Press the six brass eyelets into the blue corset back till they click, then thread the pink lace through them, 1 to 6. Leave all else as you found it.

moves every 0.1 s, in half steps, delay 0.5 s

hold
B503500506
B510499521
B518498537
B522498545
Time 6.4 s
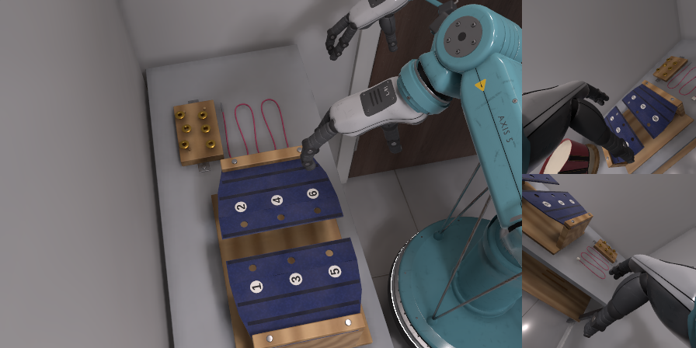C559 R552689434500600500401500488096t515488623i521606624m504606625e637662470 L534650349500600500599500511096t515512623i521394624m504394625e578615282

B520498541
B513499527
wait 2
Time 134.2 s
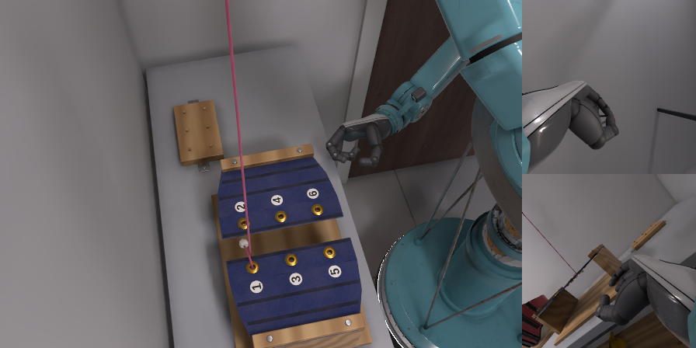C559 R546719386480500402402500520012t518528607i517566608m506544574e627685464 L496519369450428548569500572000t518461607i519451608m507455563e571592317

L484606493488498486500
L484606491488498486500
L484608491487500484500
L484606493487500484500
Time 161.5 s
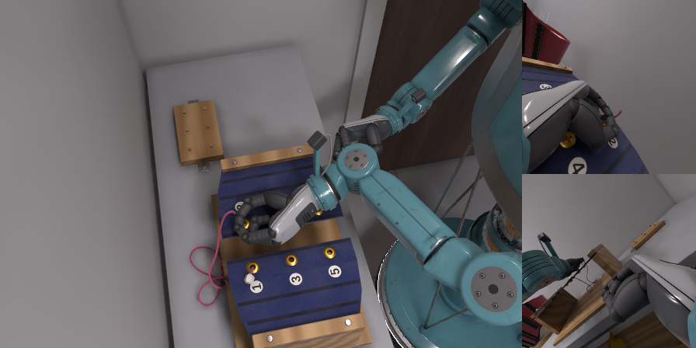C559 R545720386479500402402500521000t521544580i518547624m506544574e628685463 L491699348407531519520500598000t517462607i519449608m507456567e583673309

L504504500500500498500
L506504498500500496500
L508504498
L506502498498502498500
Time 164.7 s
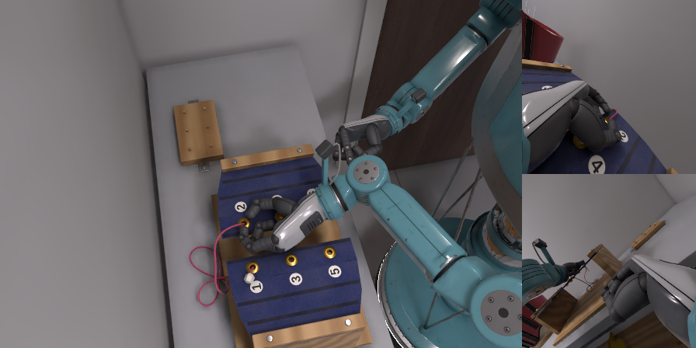C559 R545720386479500402402500521000t521544580i518547624m506544574e628685463 L494701348411537528530500595009t517471607i518436608m506458572e586676302

L598496509509514518500e550526454
L602498510509514520500e553524460
L604498510509514520500e551520464
L604498510509514520500e551518468
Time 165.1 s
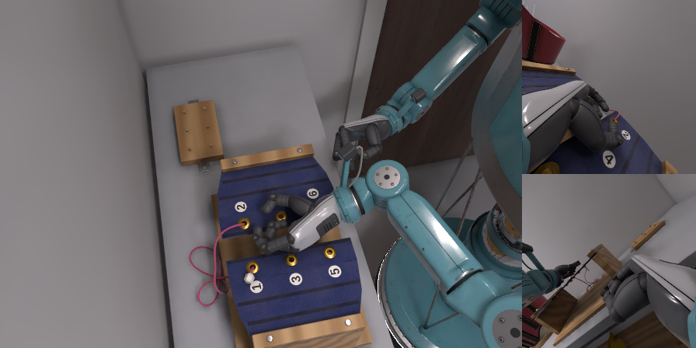C559 R545720386479500402402500521000t521544580i518547624m506544574e628685463 L504698348410528534535499594014t517474606i517432607m506456574e592680295

L600502510509514520500e549516472
L587522513511514520500e543516484
L567546516511514520500e536516499
L531572517511512518500e521514515
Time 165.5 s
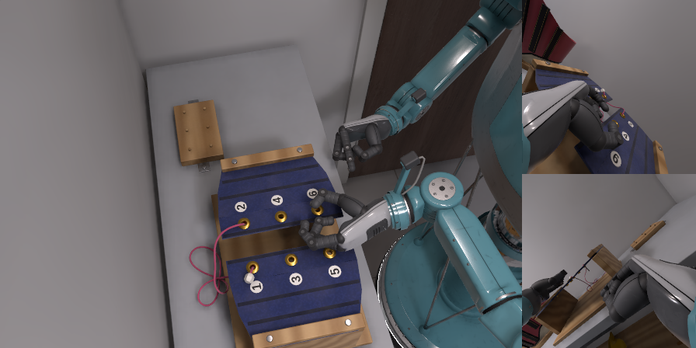C559 R545720386479500402402500521000t521544580i518547624m506544574e628685463 L522697350411516543544499590014t517474606i517432607m506456574e600684288

L498584514508510514500e505512532
L484576513506508510500e497510536
L486558508504506506500e495508530
L494532504
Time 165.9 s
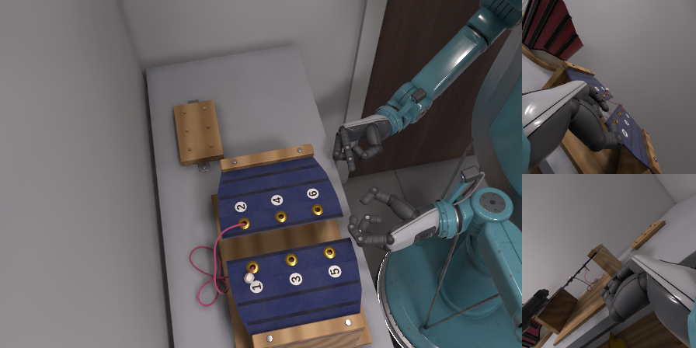C559 R546720386479500402402500521000t521544580i518547624m506544574e628685463 L543700353415499553553499585014t517474606i517432607m506456574e611688282

hold
hold
hold
hold
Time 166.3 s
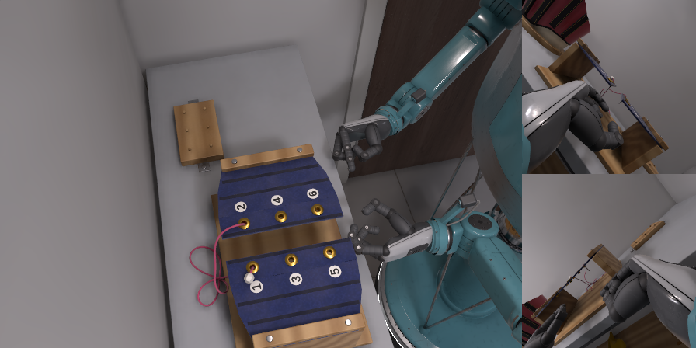C559 R545720386479500402402500521000t521544580i518547624m506544574e628685463 L542715356419489558559500581014t517474606i517432607m506456574e612691289

hold
hold
hold
hold
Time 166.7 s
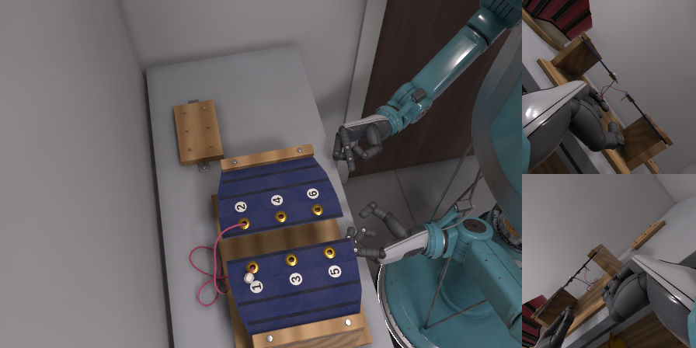C559 R545720386479500402402500521000t521544580i518547624m506544574e628685463 L542716356420490558559500581014t517474606i517432607m506456574e612691290

hold
hold
hold
hold
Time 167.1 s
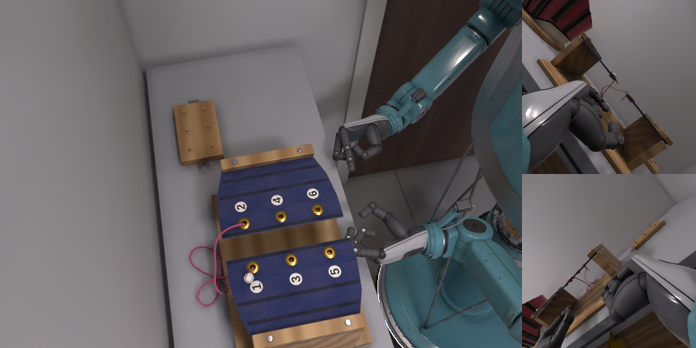C559 R545720386479500402402500521000t521544580i518547624m506544574e628685463 L542716356419490558559500581014t517474606i517432607m506456574e612691290

hold
hold
hold
hold
hold
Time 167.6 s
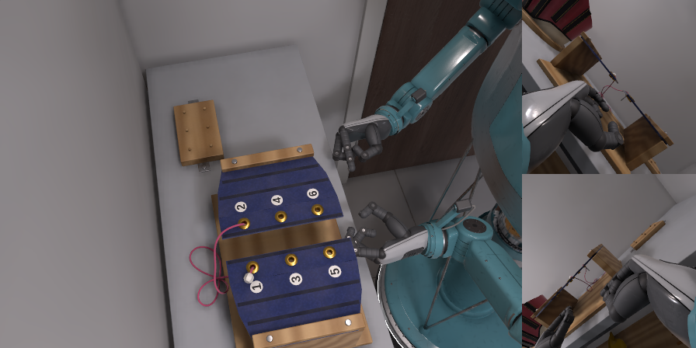C559 R545720386479500402402500521000t521544580i518547624m506544574e628685463 L542716356419490558559500581014t517474606i517432607m506456574e612691290

hold
hold
hold
hold
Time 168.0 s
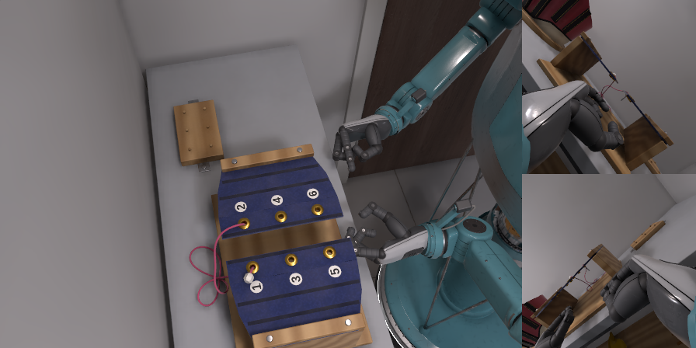C559 R545720386479500402402500521000t521544580i518547624m506544574e628685463 L542716356419490558559500581014t517474606i517432607m506456574e612691290

hold
hold
hold
hold
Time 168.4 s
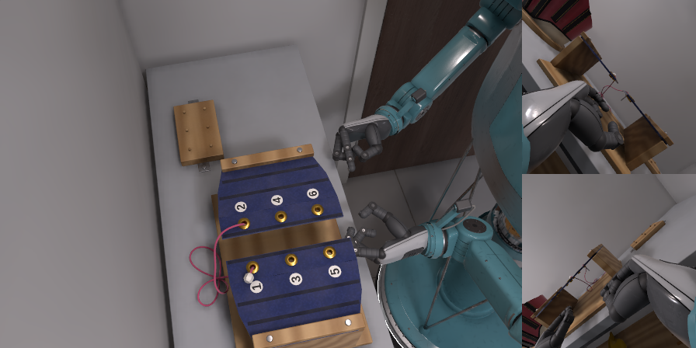C559 R545720386479500402402500521000t521544580i518547624m506544574e628685463 L542716356419490558559500581014t517474606i517432607m506456574e612691290

hold
hold
hold
hold
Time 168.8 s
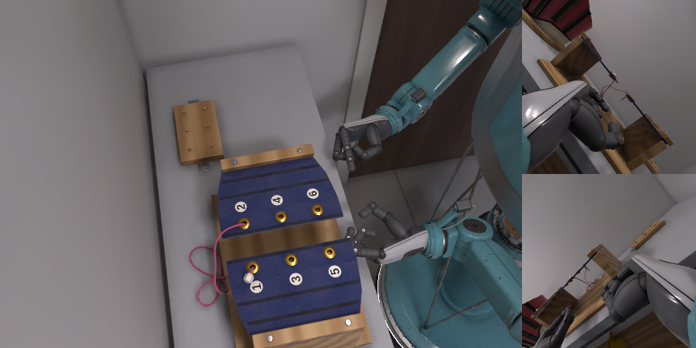C559 R545720386479500402402500521000t521544580i518547624m506544574e628685463 L542716356419490558559500581014t517474606i517432607m506456574e612691290

hold
hold
hold
hold
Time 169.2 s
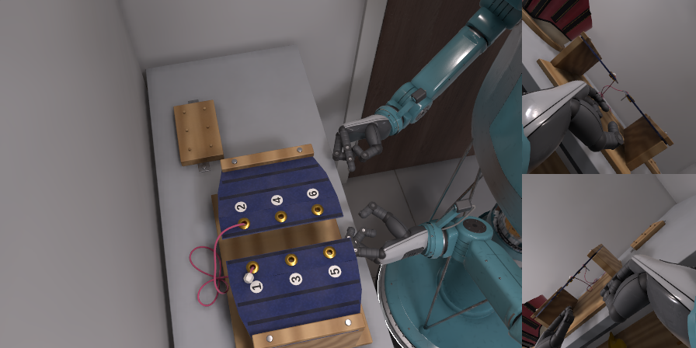C559 R545720386479500402402500521000t521544580i518547624m506544574e628685463 L542716356419490558559500581014t517474606i517432607m506456574e612691290

L468496497498500496500
L434492494494500492500
L408486493492500490500e456478500
L398486490492500488500e448474502
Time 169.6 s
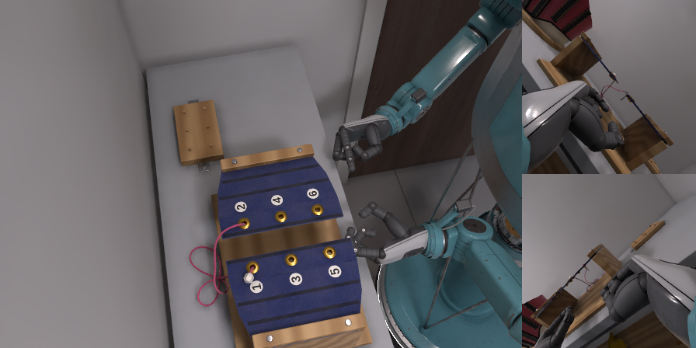C559 R545720386479500402402500521000t521544580i518547624m506544574e628685463 L542716356419490558559500581014t517474606i517432607m506456574e612691290

L391488486e446472508
L391492482e451474518
L393492480e453474526
L399492480502500502500e455474532
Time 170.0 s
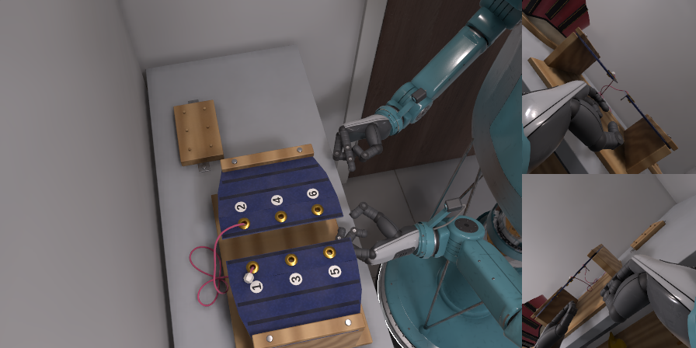C559 R545720386479500402402500521000t521544580i518547624m506544574e628685463 L533715355419494559559500581014t517474606i517432607m506456574e607688290

L421490485504500506500
L446486490506500510500
L468486493508500510500
L480486495506500510500
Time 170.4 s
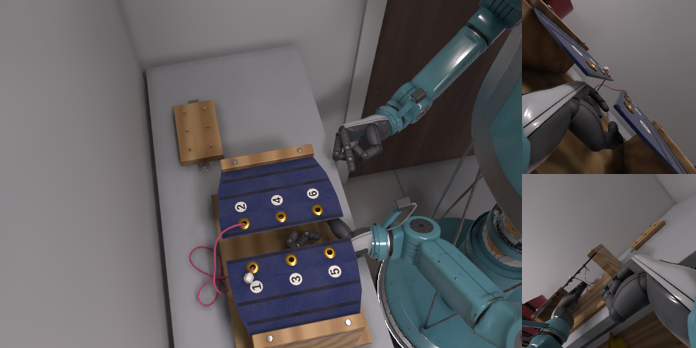C559 R545720386479500402402500521000t521544580i518547624m506544574e628685463 L511713352419499559559500581014t517474606i517432607m506456574e596683294

L486490498504500508500
L490494498504500506500
hold
hold
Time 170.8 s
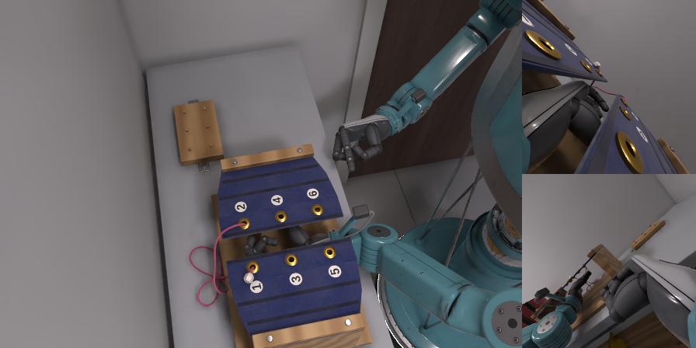C559 R545720386479500402402500521000t521544580i518547624m506544574e628685463 L497711350419494559559500581014t517474606i517432607m506456574e591680299

hold
L500500500t500495500i500505500
hold
hold
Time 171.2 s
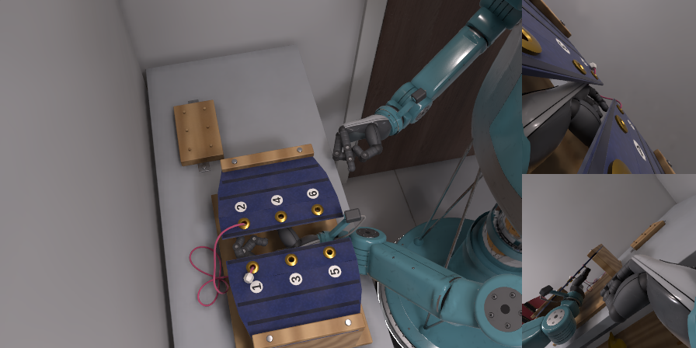C559 R545720386479500402402500521000t521544580i518547624m506544574e628685463 L493709349420486559559500581014t517474606i517432607m506456574e589679303

Li500505500
Lt500499500
Lt500498500i500505500
Lt500497500i500505500
Lt500497500i500505500
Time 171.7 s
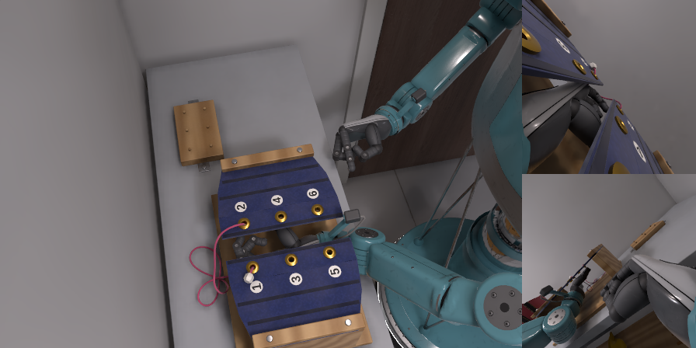C559 R545720386479500402402500521000t521544580i518547624m506544574e628685463 L493708349420486559559500581008t517470606i518436608m506456574e589679303

Lt500497500i500505500
Lt500497500i500505500
Lt500497500i500504500
Lt500497500
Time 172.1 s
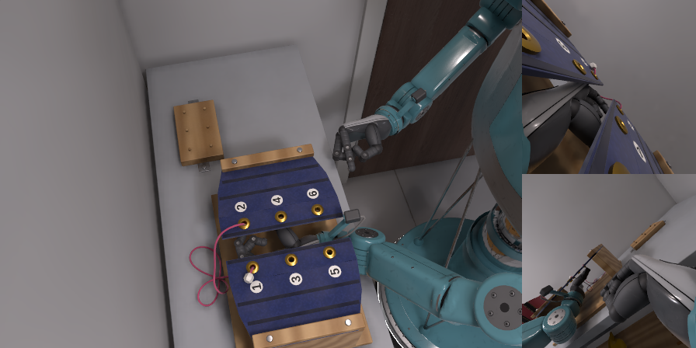C559 R545720386479500402402500521000t521544580i518547624m506544574e628685463 L493708349420486559559500581004t517468606i518441608m506456574e589679303

L500502500498500498500t500497500
L500508500496500494500t500500499i500501499
L500512498494500490500t501495496i502507495m500500499
L500516498494500488500t502489493i503512492m500500497
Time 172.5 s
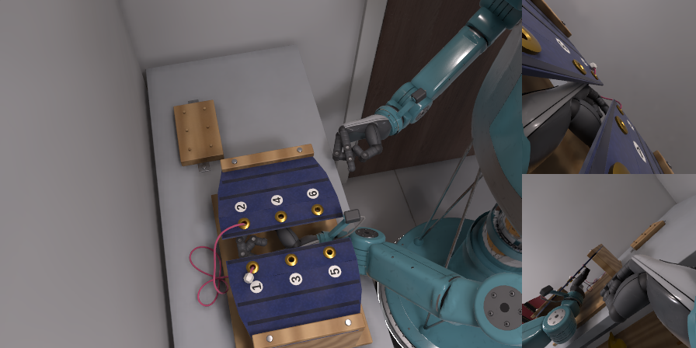C559 R545720386479500402402500521000t521544580i518547624m506544574e628685463 L493708349420486559559500581000t517464607i519446608m506456574e589679303

L500518498492500488500t502484490i503515489
L500518498492500488500m500500497
L500516498492500488500i503515489m500500497
L500516500492500490500m500500497
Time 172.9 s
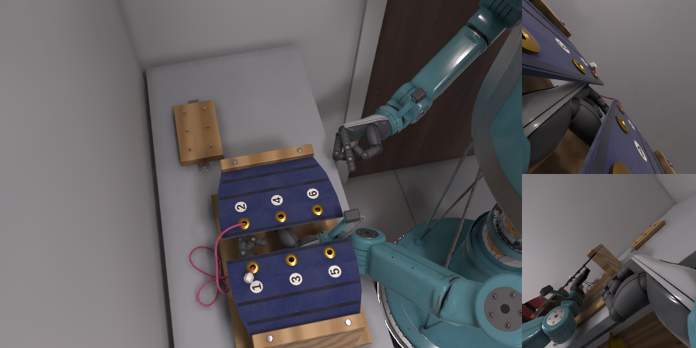C559 R545720386479500402402500521000t521544580i518547624m506544574e628685463 L493709349420488559559500581000t517462607i519448609m506456574e589679302

L500512500494500492500m500500497
hold
Lm500500497
hold
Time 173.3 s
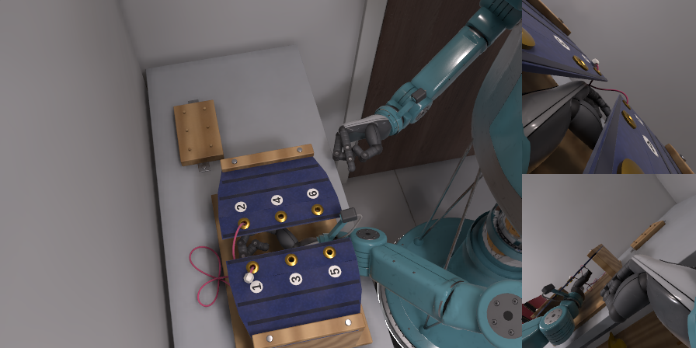C559 R545720386479500402402500521000t521544580i518547624m506544574e628685463 L493713349419499559559500581000t517462606i519449608m506456571e590679300

Lm500500497
Lt502488493i503512491
Lt501496498i501504498m500500501
Lt500501500i500499500
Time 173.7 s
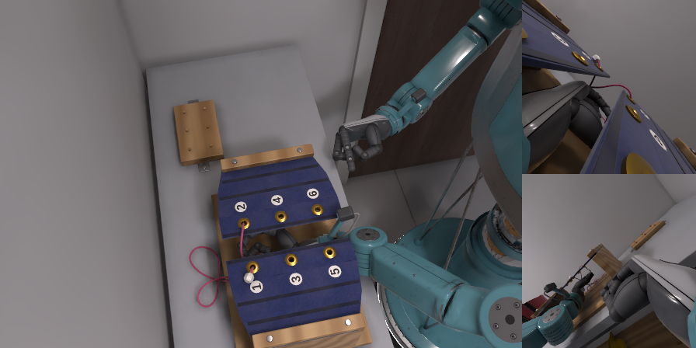C559 R545720386479500402402500521000t521544580i518547624m506544574e628685463 L493716349419505559559500581000t517462606i519449608m507456567e590679299

Lt500502500
Lt500503500i500498500
Lt500503500i500497500
Lt500507501i499490500m500500504
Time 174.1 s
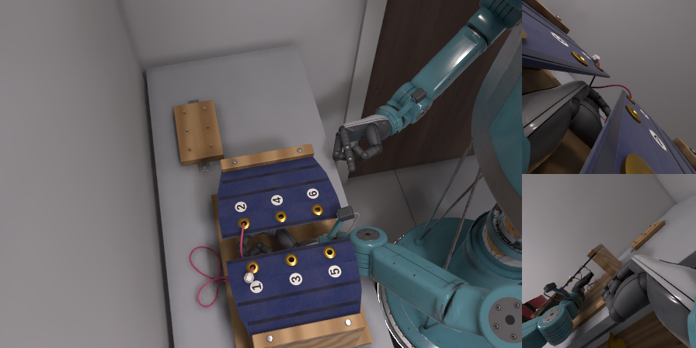C559 R545720386479500402402500521000t521544580i518547624m506544574e628685463 L493716349419505559559500581000t517462606i519449608m507456564e590679299

Lt500510500i498487499m500500506
Lt500507500m500500506
Lt500502500m500500504
hold
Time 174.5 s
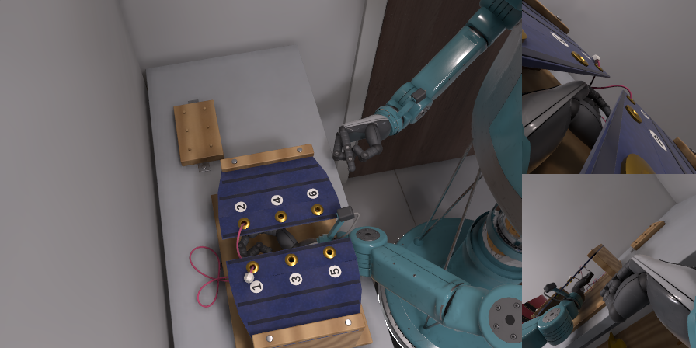C559 R545720386479500402402500521000t521544580i518547624m506544574e628685463 L493716349419505559559500581000t517465606i519447608m507456566e590679299

hold
Lm500500501
L500498500502500502500
L498494500502500504500
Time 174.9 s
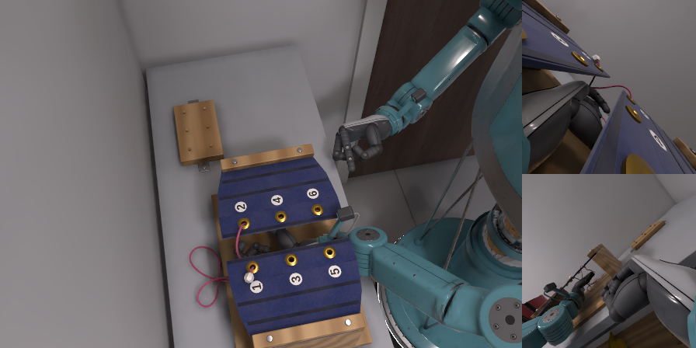C559 R545720386479500402402500521000t521544580i518547624m506544574e628685463 L493716349419505559559500581012t517473606i518435607m507456572e590679299

L498490502504500508500
L498486504506500510500
L498486504508500510500
L498486502506500508500
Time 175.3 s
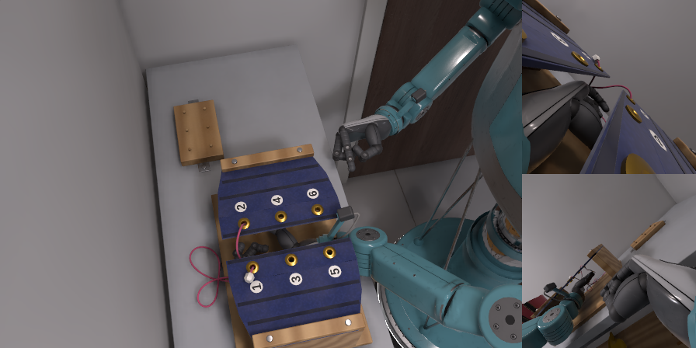C559 R545720386479500402402500521000t521544580i518547624m506544574e628685463 L493716349419505559559500581012t517472607i517434607m507456574e590679300

L498488502504500508500
L498490500504500506500
L498494502504500504500
hold
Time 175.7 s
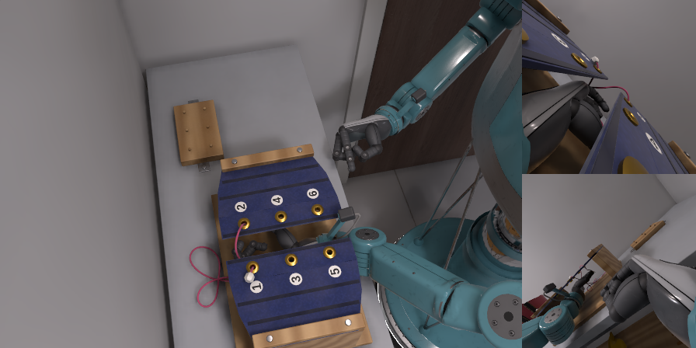C559 R545720386479500402402500521000t521544580i518547624m506544574e628685463 L493714349419499559559500581012t517472607i517434607m507456574e590679301

hold
hold
Lt500497500i500502500
Lt500495500i500505501
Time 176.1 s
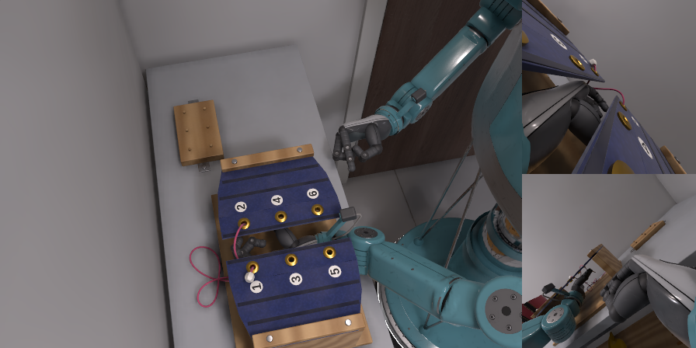C559 R545720386479500402402500521000t521544580i518547624m506544574e628685463 L492711349420493559559500581012t517472607i517434607m507456574e589679302

hold
Li500505500
Li501506500
Lt500499500i501506500
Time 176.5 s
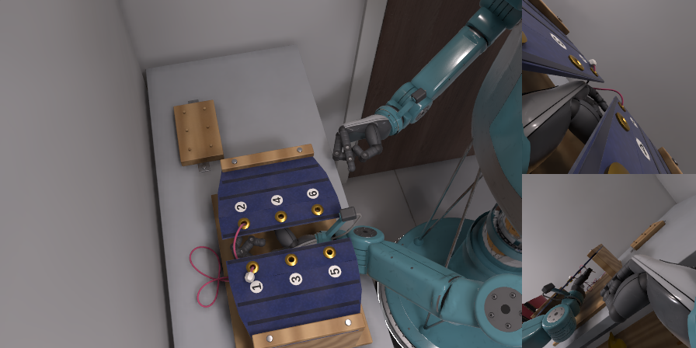C559 R545720386479500402402500521000t521544580i518547624m506544574e628685463 L492710350420492559559500581012t517472607i517434607m507456574e589679303

Lt501498500i501505500
Lt500497500i500506500
Lt500496500i500505499
Li501505499
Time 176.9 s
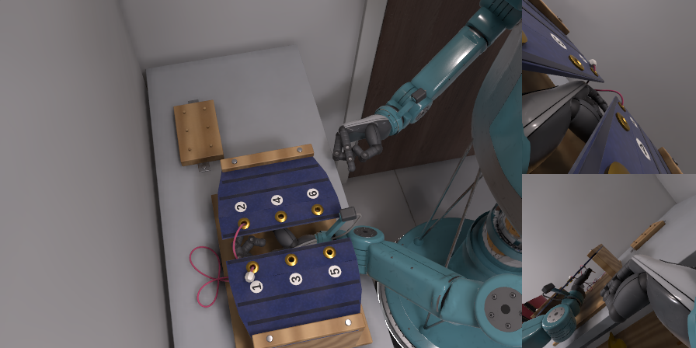C559 R545720386479500402402500521000t521544580i518547624m506544574e628685463 L492710350420492559559499581005t517468607i518439608m507456574e589679303

Lt500497499i501505498
Lt500497499
Lt500498499i500501499
Lt501494496i501506496m500500499
